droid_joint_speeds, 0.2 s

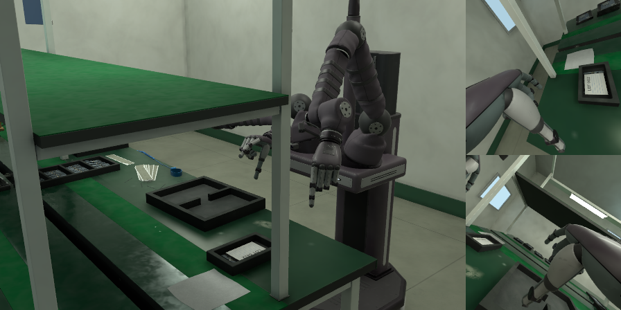R joints 43 83 80 145 3 -87 -99, 529 30 150, 74 20 -64, 62 17 76, 82, tips 15 -24 137, 15 110 140, 7 35 79, -9 32 70, -22 32 62. L joints -46 31 -67 116 -17 5 43, 598 398 171, 13 -6 -99, -80 -60 -7, 82, tips 15 25 137, 15 -109 141, 7 -35 79, -9 -32 70, -23 -32 62. Torso joints 439. Camera 1544 1262 671, -58 -76 -29, -79 61 -2

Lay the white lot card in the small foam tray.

done
